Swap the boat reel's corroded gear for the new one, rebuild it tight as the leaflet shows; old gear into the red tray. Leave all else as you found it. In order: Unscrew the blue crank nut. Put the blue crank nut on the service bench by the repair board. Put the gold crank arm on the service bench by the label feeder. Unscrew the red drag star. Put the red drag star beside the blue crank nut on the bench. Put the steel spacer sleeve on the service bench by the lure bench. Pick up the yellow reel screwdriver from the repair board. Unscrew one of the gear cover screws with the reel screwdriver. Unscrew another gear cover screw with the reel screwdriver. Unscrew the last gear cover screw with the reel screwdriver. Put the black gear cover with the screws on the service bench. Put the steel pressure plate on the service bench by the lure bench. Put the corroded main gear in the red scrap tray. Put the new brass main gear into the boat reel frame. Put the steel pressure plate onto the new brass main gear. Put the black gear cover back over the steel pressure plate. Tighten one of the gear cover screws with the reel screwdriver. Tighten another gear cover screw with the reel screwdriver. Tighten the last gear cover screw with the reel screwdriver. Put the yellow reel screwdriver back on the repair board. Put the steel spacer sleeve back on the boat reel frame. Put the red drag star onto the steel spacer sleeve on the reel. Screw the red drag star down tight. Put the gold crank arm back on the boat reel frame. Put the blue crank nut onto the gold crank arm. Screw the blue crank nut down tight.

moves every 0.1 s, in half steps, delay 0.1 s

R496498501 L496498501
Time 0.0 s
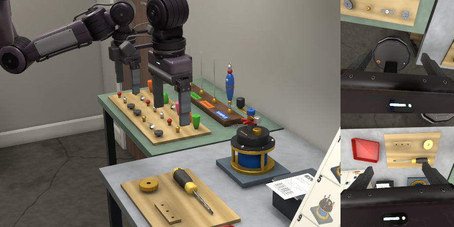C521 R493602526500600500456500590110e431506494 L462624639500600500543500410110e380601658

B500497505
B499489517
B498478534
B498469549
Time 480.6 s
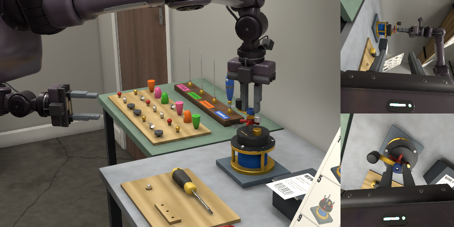C521 R544625587500600500579500439021e503535530 L444627611598500480500400500050e307606601

R498498502500614500500
R498498502500614498500
R498498502500616498500e500506498
R498498502500616498500
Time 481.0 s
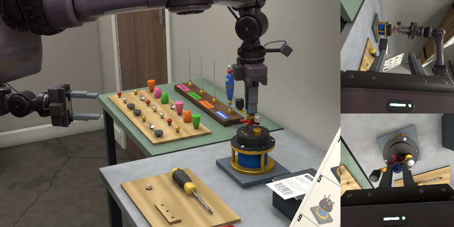C521 R544625587500600500493500400021e503537530 L444627611598500480500400500050e307606601

R496498501500614500500e501496506
R496498501500614500500
R496498501500614500500
R496498501500614500500e501498506
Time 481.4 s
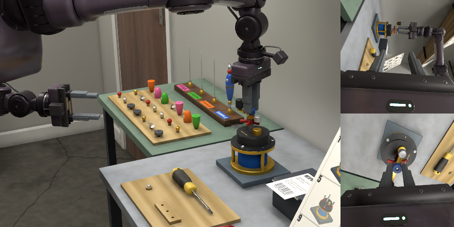C521 R544625587500600499420499440021e503538530 L444627611598500480500400500050e307606601

R496498501500614500500
R496498501500614500500e500502500
R496498501500614500500e500496502
R496498501500614498500
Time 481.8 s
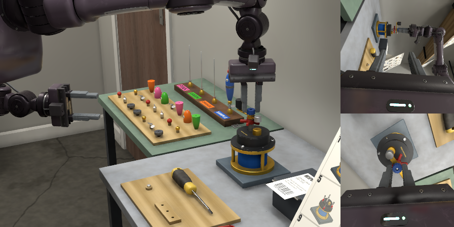C521 R544625587499600499403499523021e503537530 L444627611598500480500400500050e307606601

R496498501500614498500e500506498
R496498501500614500500e500498500
R496498501500614500500e500494502
R496498501500614500500
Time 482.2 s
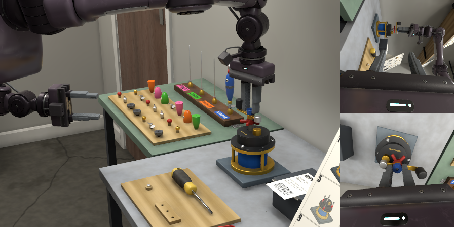C521 R544625587499600500454500589021e503537530 L444627611598500480500400500050e307606601

R496498501500614500500
R496498501500604500500
R496498501500560500500
R496498501500520500500
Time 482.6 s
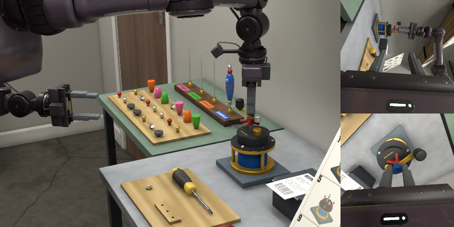C521 R544625587499600500522500598021e503539529 L444627611598500480500400500050e307606601

hold
hold
R496498501500498500510
R496498501500498500509
hold
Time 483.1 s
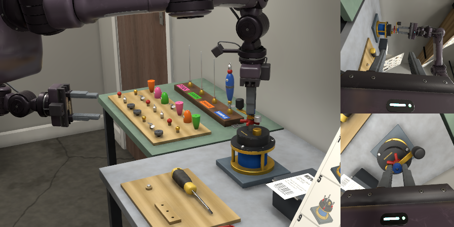C521 R544625587499600500523500597022e503539529 L444627611598500480500400500050e307606601

hold
R498500498500490500500
R498500498500448500500e500488508
R498498498500406500500
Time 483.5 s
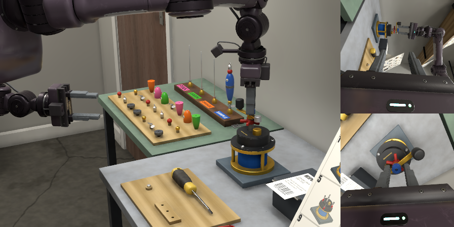C521 R544626588499600500506500600030e503538530 L444627611598500480500400500050e307606601

R496496499500388500500
R496498499500386500500
R496498499500386500500e500488508
R498498500500386500500
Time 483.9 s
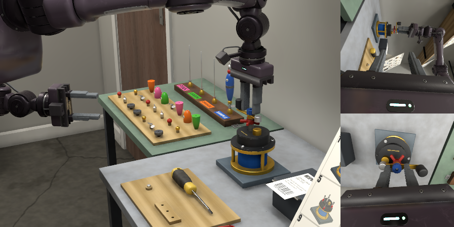C521 R544626587499600500428499570030e503536530 L444627611598500480500400500050e307606600

R498496500500386498500
R496498499500386500500e499488506
R498498500500386500500
R498496500500386500500
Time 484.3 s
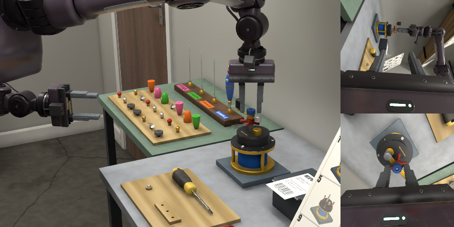C521 R544626588499600499400499491030e503534531 L444627611598500480500400500050e307606601

R498498500500386500500e499486506
R498498500500386498500
R496496499500386498500e500496502
R496498499500388500500
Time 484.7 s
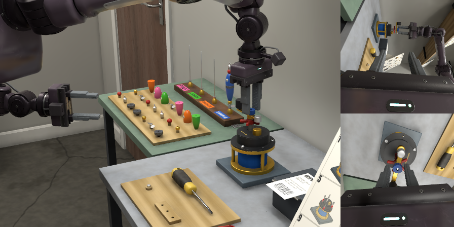C521 R544626588500600499443500418030e502532531 L444627611598500480500400500050e307606601

R498498500500386500500e502504502
R498498502500386500500
R496498499500386500500e500504498
R496498499500386500500
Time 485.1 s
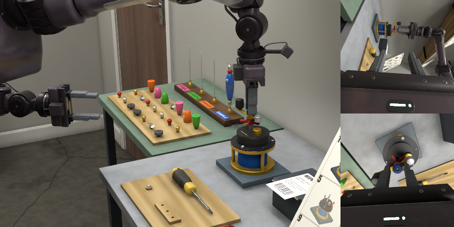C521 R544626588500600500525500403030e502532531 L444627611598500480500400500050e307606601

R496498499500386500500
R498496502500386500500e500502500
R498498500500386500500
R498500500500386500500
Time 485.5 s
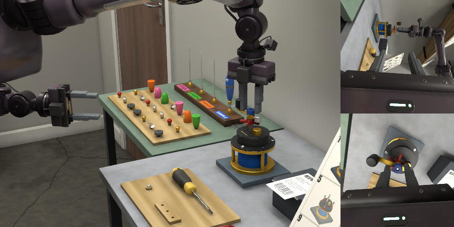C521 R544626587500600500590500456030e502532531 L444627611598500480500400500050e307606601

R498496502502386500500e500502500
R496496499500398500470
R496498497500438500500
hold
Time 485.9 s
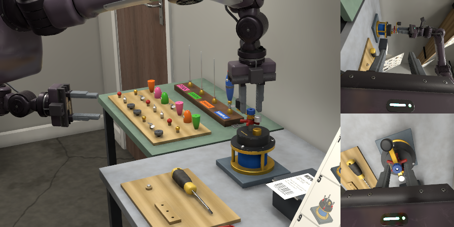C521 R544625588500600501597500525030e502532531 L444627611598500480500400500050e307606600

hold
hold
hold
R498498500500510500500
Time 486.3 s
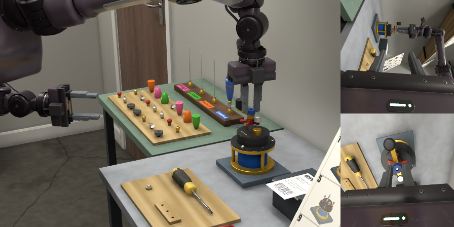C521 R544625588500600501597500525021e502532531 L444627611598500480500400500050e307606600

R498498500500552500500
R498498500500594498500
R498498500500612500500
R496498499500614500500
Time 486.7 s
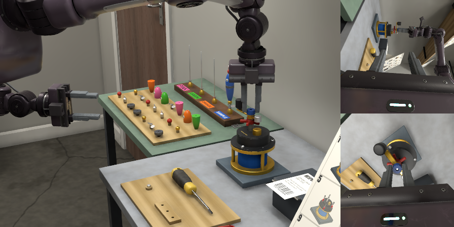C521 R544626588500600501594500467020e503534530 L444627611598500480500400500050e307606601

R496498499500614500500e502506502
R496498499500614500500
R496498499498614500500
R496498499500614500500
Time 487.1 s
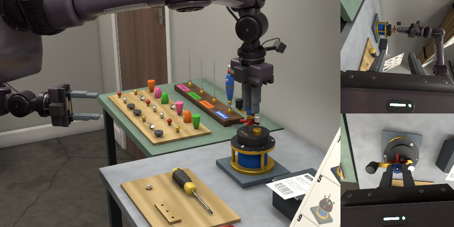C521 R544626588500600500536500407020e503536529 L444627611598500480500400500050e307606601

R496498499500614500500
R496498501500614500500e502504509
R496498501500614500500e502496511
R496498501500614500500
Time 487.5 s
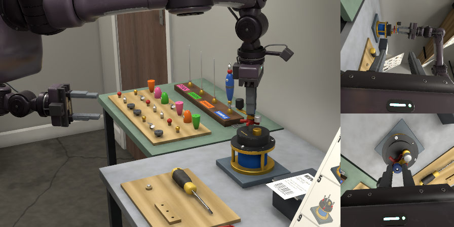C521 R544626587500600500452500412020e503537529 L444627611598500480500400500050e307606601

R496500501500614500500e501504504
R496500501500614500500e500492508
R496500501500614500500
R496500501500614500500
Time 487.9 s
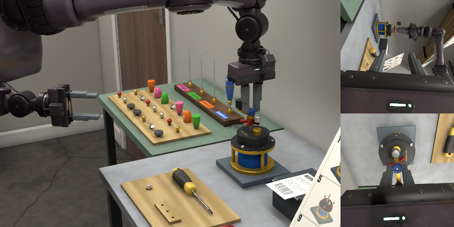C521 R544626587500600499405500469020e503537530 L444627611598500480500400500050e307606601

R496500501500614500500e501502504
R496500501500614500500e500490508
R498500502500614500500
R498500502500614500500
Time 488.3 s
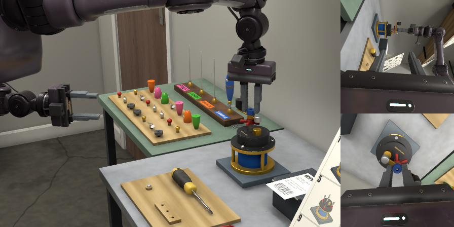C521 R544626587499600499421500562020e503537530 L444627611598500480500400500050e307606601

R498500502500614500500e500500500
R498500502500614500500
R498500502500614498500
R498500502500604498500e500506498
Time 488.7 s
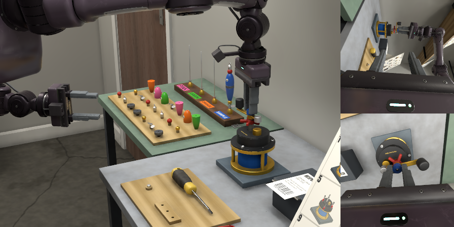C521 R543626587499600500485500599020e503538530 L444627611598500480500400500050e307606601

R498500502500562500500
hold
hold
R498498500500500500500
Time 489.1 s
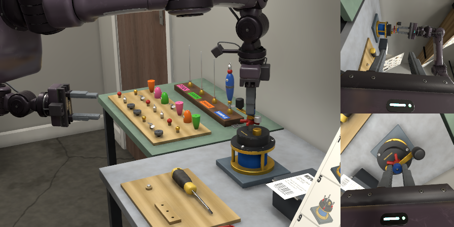C521 R544626587499600500523500597020e503538530 L444627611598500480500400500050e307606601

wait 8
R498498500500500500510
hold
hold
hold
hold
